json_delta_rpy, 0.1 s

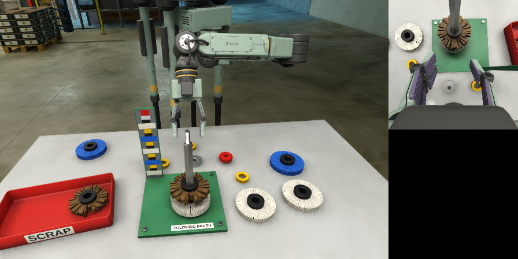R 562 -361 182, 44 -29 -85, -55 -84 0, 64. Base. Camera 1049 -674 563, -69 47 -54, 58 82 -3

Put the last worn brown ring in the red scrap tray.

{"arm": {"position": {"x": 15.2, "y": -11.4, "z": -4.3}}}
